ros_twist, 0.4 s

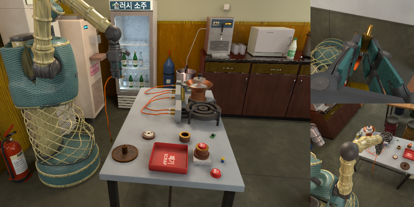R 584 -455 1077, 0 0 -100, -29 -96 0, 15. Camera 749 -1650 1448, 5 90 -43, 100 -5 0

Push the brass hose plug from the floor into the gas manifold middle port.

twist: {linear: {x: 0.000, y: 0.000, z: 0.000}, angular: {x: 0.00, y: 0.00, z: 0.00}}
gripper: {position: 0.000}
